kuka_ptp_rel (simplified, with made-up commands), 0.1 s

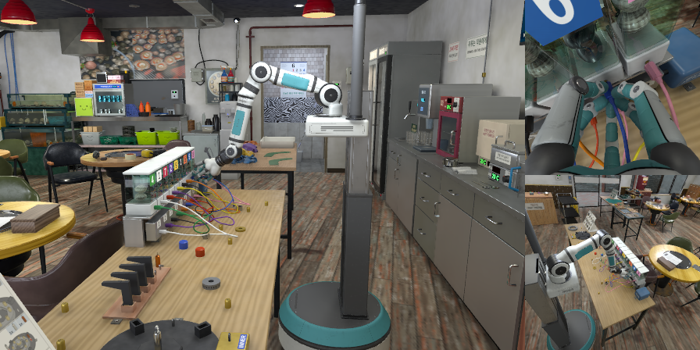R joints -12 65 100 -153 42 -28, 727 65 968, 80 -14 -58, -59 -25 -77, 13, tips 0 -24 147, 12 -6 143, 7 7 142, -7 7 142, -13 -6 144. Torso joints 919. Base. Camera 138 2084 1418, 12 -97 -21, -99 -12 -1

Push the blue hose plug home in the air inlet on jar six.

GRIP(0.0)
